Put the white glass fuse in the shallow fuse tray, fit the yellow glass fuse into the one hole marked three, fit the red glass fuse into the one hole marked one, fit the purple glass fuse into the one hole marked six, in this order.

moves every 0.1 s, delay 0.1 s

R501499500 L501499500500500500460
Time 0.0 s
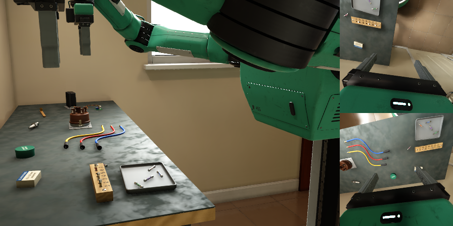C511 R442504487500600500532500405110e475489563 L458506376500600499531499405110e527489329

L501503502499500501460e502497499
L502508504498499503460e505494496
L503515512496497507460e506490495
L504522524495496510460e506482497
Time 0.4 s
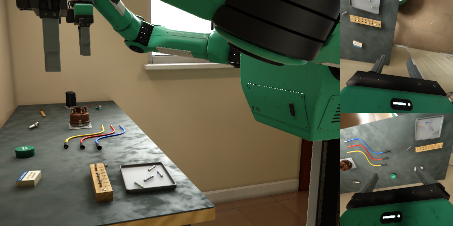C511 R442504487500600500532500405110e475489563 L458509379495600496533498405041e528487327

R502499500 L505527533494495512477e501485502
L506528537494494512500e493498508
L505529539494495513500e487506513
L505529540494495513500e484507517
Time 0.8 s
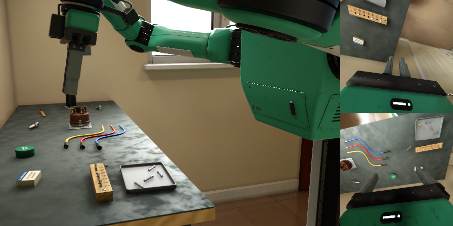C511 R442504487500600500532500405110e475489563 L459522394479597486540495409018e527484330

L505530539494495513500
L506531539494495513500
L506533537495496513500
L505534535496496512500
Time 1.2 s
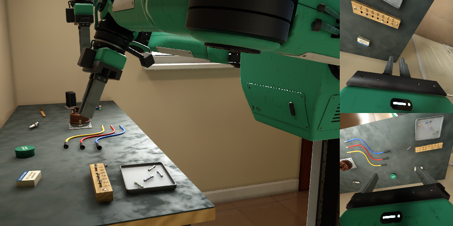C511 R442504487500600500532500405110e475489563 L461535410462589475548496412018e518488339

L505538532496496511500
L505541530496496511500e481518531
L504543524496497510500
L503544518497498509500
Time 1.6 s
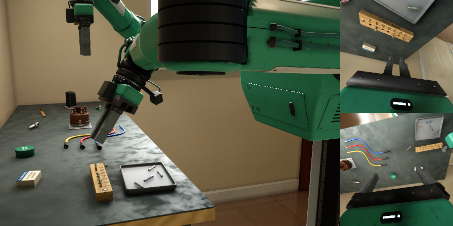C511 R442504487500600500532500405110e475489563 L462553423451580467553498415018e510496352

L503538510498499506500
L502527504499499504500
L501514501
L501505500
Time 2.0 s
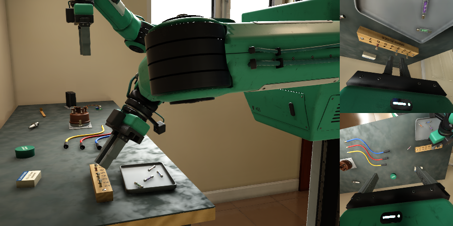C511 R442504487500600500532500405110e475489562 L463565426446576465555500416018e508504357

hold
hold
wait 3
L503498499
hold
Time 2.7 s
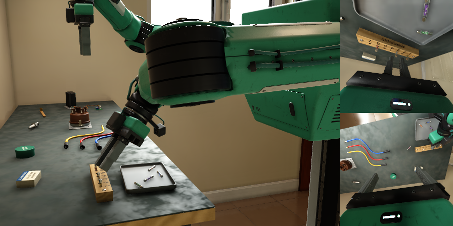C511 R442504487500600500532500405110e475489563 L463565426446576465555500416018e508504357

hold
L501500499
L500503500
L500507500
L500509500e500504500
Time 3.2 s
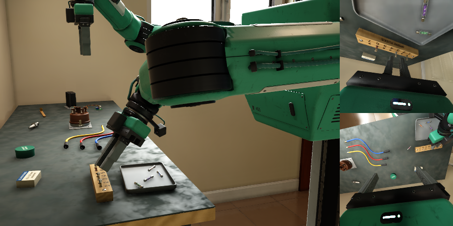C511 R442504487500600500532500405110e475489562 L463566426446577465555500416018e508505357

L500509500e500504500
L500507500e500504500
L501505500e500504500
hold
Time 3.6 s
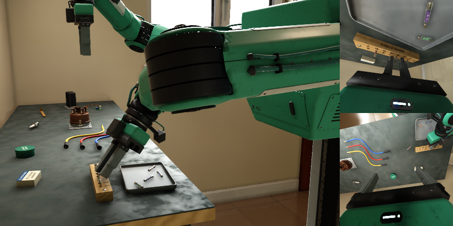C511 R442504487500600500532500405110e475489563 L462570426446576465555500416018e508506357

hold
L501499499500500500482
hold
hold
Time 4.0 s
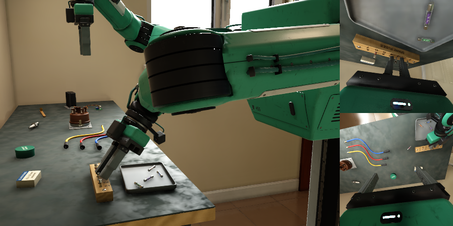C511 R442504487500600500532500405110e475489563 L462571426446577465555500416006e508506357

hold
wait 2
L501496500
L501493500
L502488500
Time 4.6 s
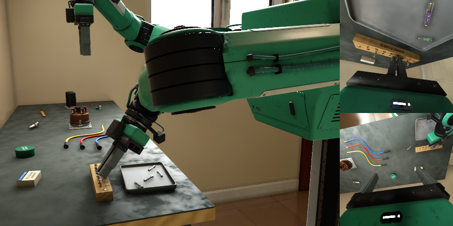C511 R442504487500600500532500405110e475489563 L462569426446577465555500416005e508506357

L502486499501500500500
L503486499505500496500
L506489499509499492500e506497486
L509491500512499489500e507499485
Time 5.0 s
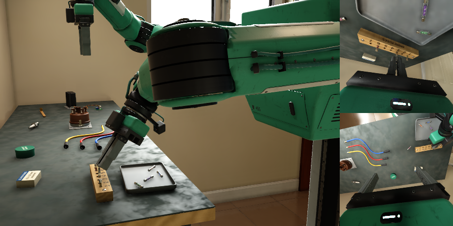C511 R442504487500600500532500405110e475488563 L464564426451582470555502417005e510504354

L512493501513499487500
L514495501514498486500
L515496501514498486500
L516497501514498486500
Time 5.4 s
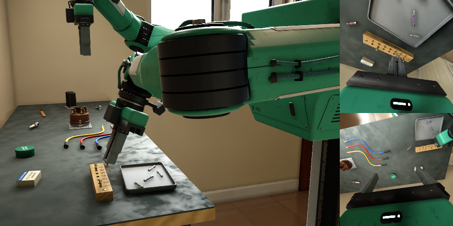C511 R442504487500600500532500405110e475489563 L469562427469594486558507419005e514507346

L516498501513498486500
L516499501513498485500
L516500502513498485500
L516500501513498486500e510513488
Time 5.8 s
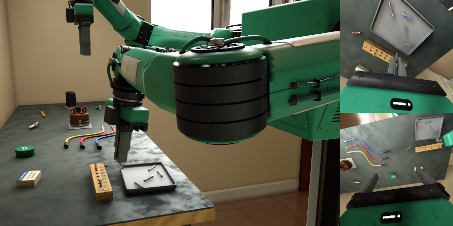C511 R442504487500600500532500405110e475489563 L475562428490599505562510422005e518513341

L517501501513498486500
L517501501513498485500
L516502502512498485500
L516503502512498485500
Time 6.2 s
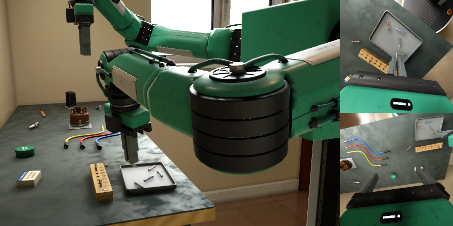C511 R442504487500600500532500405110e475489563 L482563429511597523567510426005e522519336

L517504502512498484500
L517504501512498484500
L516505501512498485500
L515506501512498485500
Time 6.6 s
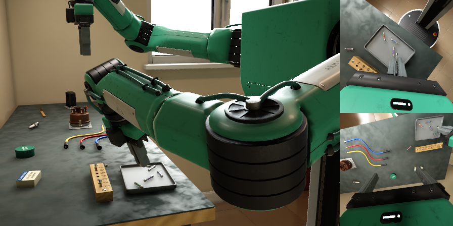C511 R442504487500600500532500405110e475489563 L488565429531586540571507430005e527528334

L515508502512498484500
L514509501511499485500
L512511501510499486500
L508510501507499489500
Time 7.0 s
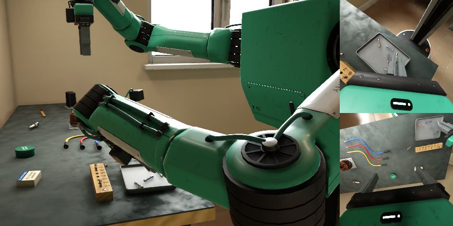C511 R442504487500600500532500405110e475489563 L494569430547570554574502432005e531538334

L504508500505499493500
L502504500
L502502500
Le498497500
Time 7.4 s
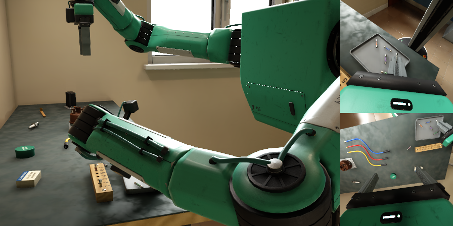C511 R442504487500600500532500405110e475489563 L495571430551564557574501433005e533541334

hold
hold
hold
L501501499
L501503498
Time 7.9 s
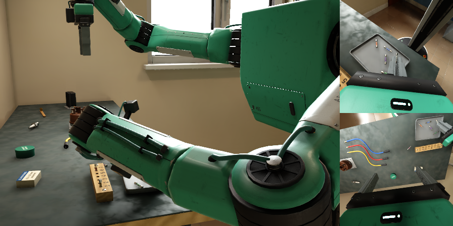C511 R442504487500600500532500405110e475489563 L495571430551564557574501433005e532540334

L502505498
L502505498500500499500
L502505499
L501504500
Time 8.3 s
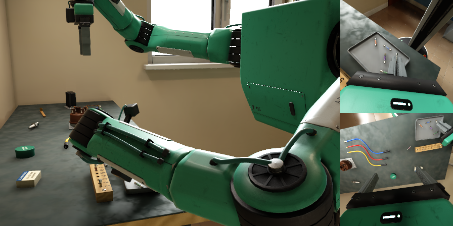C511 R442504487500600500532500405110e475489563 L495573430552564557574500433005e533541334

L501504500
L501503499
L501502499
L501499499
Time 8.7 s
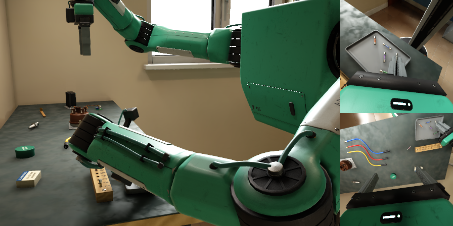C511 R442504487500600500532500405110e475489563 L495575430552564557574500433005e533542334

hold
hold
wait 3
L501499500500500500511
hold
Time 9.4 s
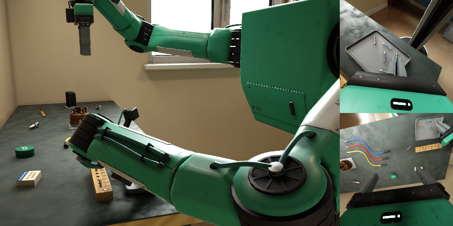C511 R442504487500600500532500405110e475489563 L495575430552564557574500433005e533542334

hold
hold
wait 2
L500493499498501502500
L497487498497501505503
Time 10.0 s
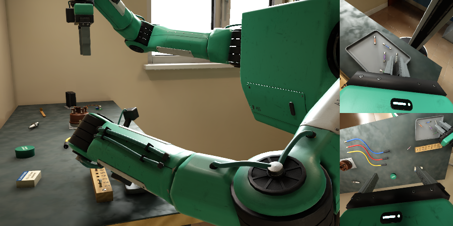C511 R442504487500600500532500405110e475489563 L495575430552564557574500433016e533541334

L491482495494502509500
L485481492491503512500
L480483491490504514500
L478487490489504515500
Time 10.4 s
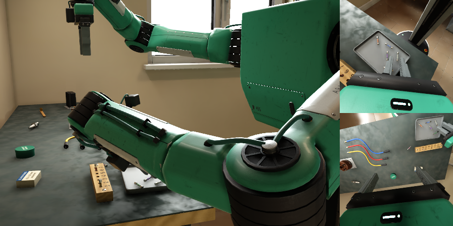C511 R442504487500600500532500405110e475489563 L490568427544576548572503430019e528532334

L477490489489505515500
L476492488488505515500
L476495488488505514500
L476496488488505514500
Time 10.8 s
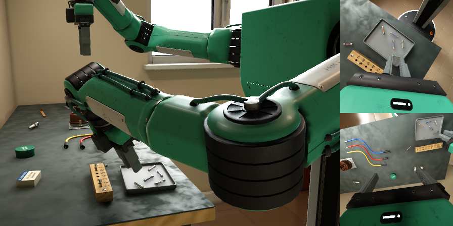C511 R442504487500600500532500405110e475489563 L479564423528591531565505425019e523522336

L476498489488505514500
L477500489487505514500
L479503489487505513500
L482504491488505512500e493485506
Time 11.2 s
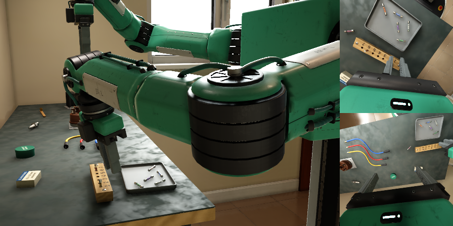C511 R442504487500600500532500405110e475489563 L469564418511599512559503419019e519516339

L488506494491504509500e495490505
L494505496494502506500
L499504498497501503500
hold
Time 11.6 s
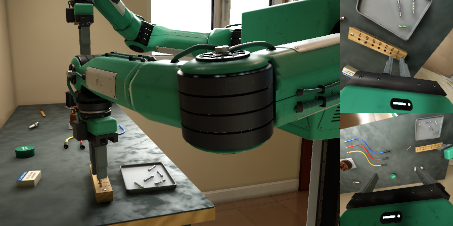C511 R442504487500600500532500405110e475489563 L464567416500600500554500416019e518513341

hold
hold
L502503500
L502507500
L501509500
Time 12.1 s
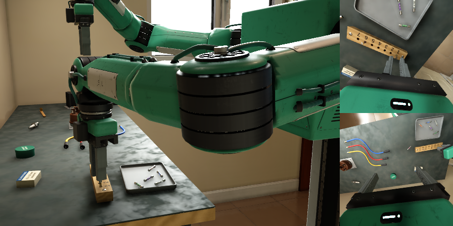C511 R442504487500600500532500405110e475489563 L464568416500600500554500416019e518514341

L501509500501500500500
L501506500
L501503499
L501501499
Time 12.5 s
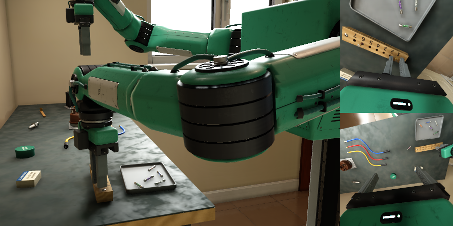C511 R442504487500600500532500405110e475489563 L464571416500600500554500416019e518516341

hold
hold
L501499500500500500481
hold
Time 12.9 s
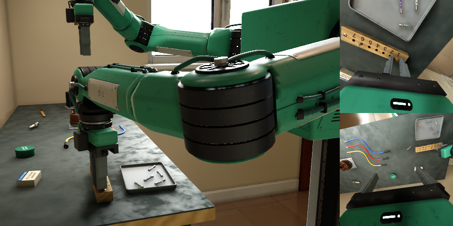C511 R442504487500600500532500405110e475489563 L464572416500600500554500416016e518516341

hold
hold
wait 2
L501496499
L501493499
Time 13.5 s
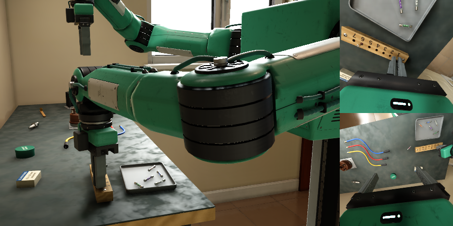C511 R442504487500600500532500405110e475489563 L464571416500600500554500416005e518516341

L501488499
L501485500501499501500
L501485503503499503500
L500487507507500504500
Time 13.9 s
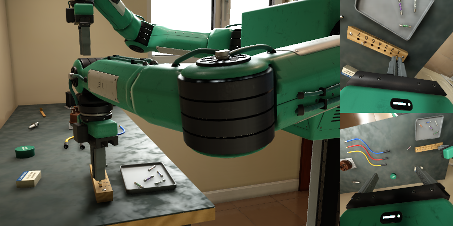C511 R442504487500600500532500405110e475489563 L464566417498600502555503416005e518514340

L498491511510500506500
L497495513512500507500
L496500514512500508500
L497504512511500507500
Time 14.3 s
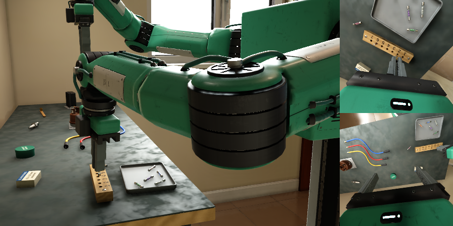C511 R442504487500600500532500405110e475489563 L462564422489598518553521418005e521518337

L499506508508500506500
L500506505505500504500
L500504502
L501502500
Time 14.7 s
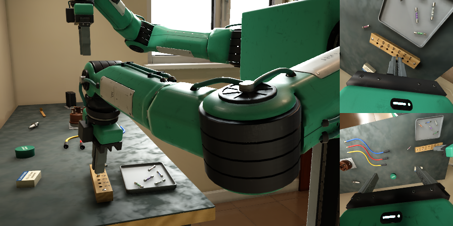C511 R442504487500600500532500405110e475489563 L462567425483595526552531420005e524522335

hold
hold
hold
L501500499501500500500
L500502500
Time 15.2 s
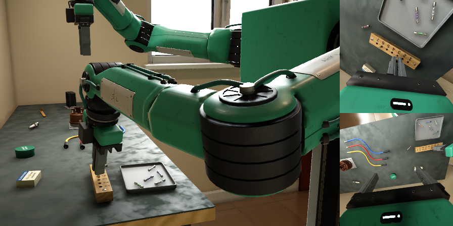C511 R442504487500600500532500405110e475489563 L462567425483595526552531420005e524522335

L500504500
L501503500
L502502499
L502501498e500498499
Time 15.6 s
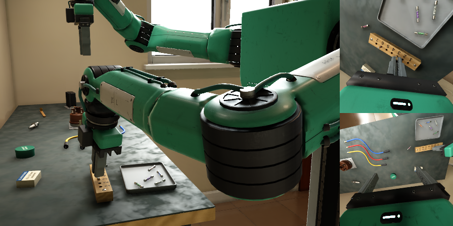C511 R442504487500600500532500405110e475489563 L461568425483595527552532421005e524523335

L503502497
hold
L502501498498500498500
L501500499494500496500
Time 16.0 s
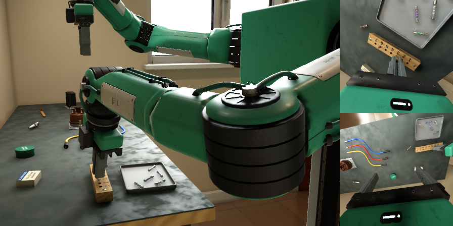C511 R442504487500600500532500405110e475489563 L462569424484595526552531420005e524522335

L501501500491500494500
L501502501490500494500
L501502502489501493500
L501503502489501493500
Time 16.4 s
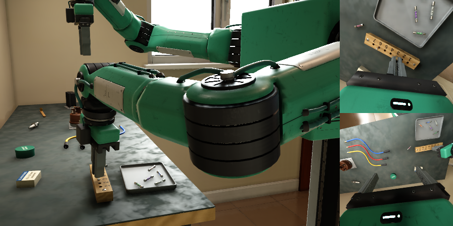C511 R442504487500600500532500405110e475489563 L461569425492599512554515417005e518518342

L501504501490500494500
L501505501492500495500
L501504501496500497500
L501503500
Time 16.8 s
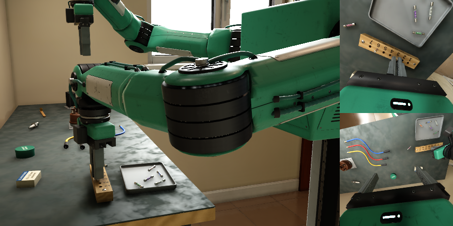C511 R442504487500600500532500405110e475489563 L461571425500600501554500416005e514516349

L501502500
hold
hold
L501500500500500500513
hold
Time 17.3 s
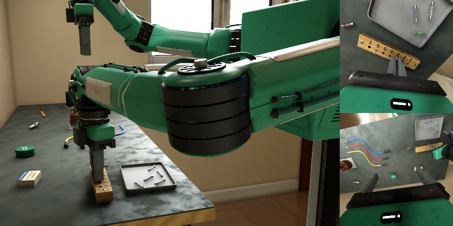C511 R442504487500600500532500405110e475489563 L461572425500600501554501416005e514517349

hold
hold
hold
L501496499
L501493499
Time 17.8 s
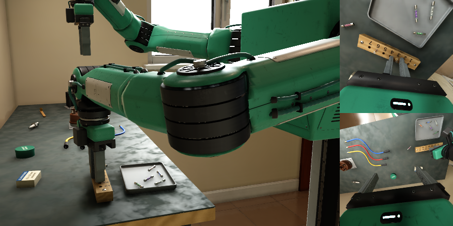C511 R442504487500600500532500405110e475489563 L461572426500600501554500416018e513517349

L501490499
L501487501
L499484509
L496483519e490489517
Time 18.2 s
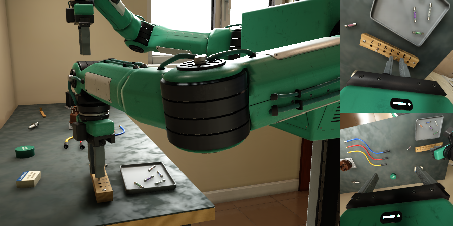C511 R442504487500600500532500405110e475489563 L461568426500600501555501416018e513514350

L493490528
L491498532499500500500
L494504525
L497507513
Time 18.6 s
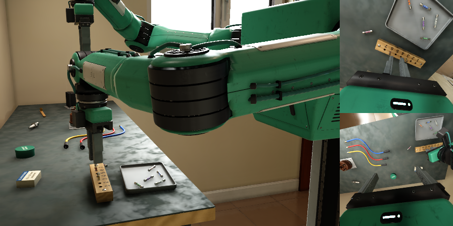C511 R442504487500600500532500405110e475489563 L457565438501600500554500416018e507513361

L499505503
L501502500
hold
hold
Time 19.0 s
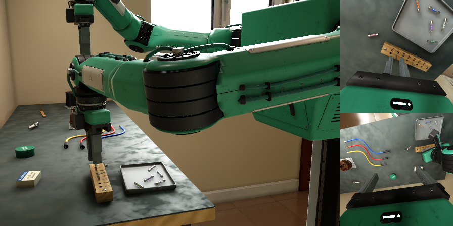C511 R442504487500600500532500405110e475489563 L457567440500600500554500416018e507514362

hold
hold
L500503499
L500506498
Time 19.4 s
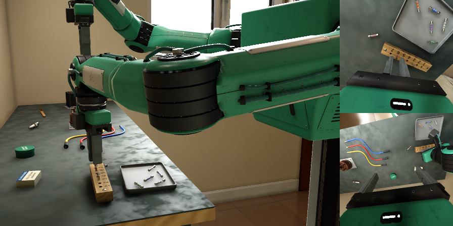C511 R442504487500600500532500405110e475489563 L456568440500600500554500416018e507514363

L501508498
L501508498
L501506499
L501503499500500501500
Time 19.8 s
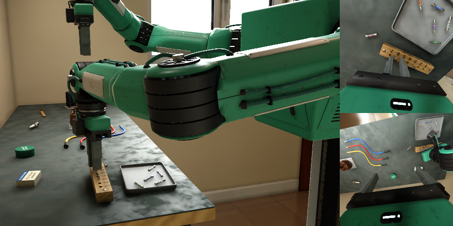C511 R442504487500600500532500405110e475489563 L456571439500600500554500416018e507516362

L501501500
hold
hold
L501499499500500500482
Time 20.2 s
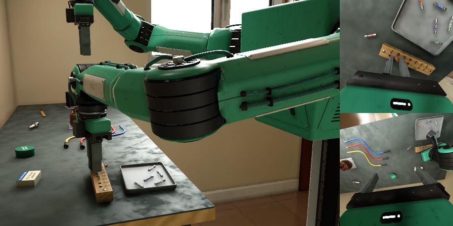C511 R442504487500600500532500405110e475489563 L456572440500600500554500416018e508516362

hold
hold
hold
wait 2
L501496499
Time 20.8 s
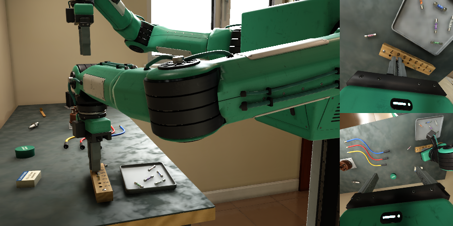C511 R442504487500600500532500405110e475489563 L456572439500600500554500416005e508516362

L501492499
L501488499
L502484498501500500500
L504479490504500502500e505490483
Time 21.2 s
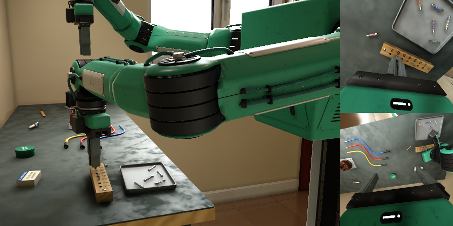C511 R442504487500600500532500405110e475489563 L456567439500600500554500416005e507514362

L507475480507500504500e512493468
L512480466510500506500e523501451
L515491458512500508500
L514503455512500508500
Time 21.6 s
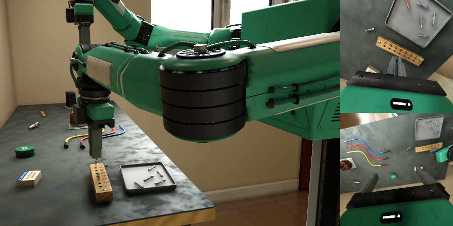C511 R442504487500600500532500405110e475489563 L460560427490599514554517417005e517514342

L513512460511500507500
L509516474508500505500
L505515488505500503500
L502509496
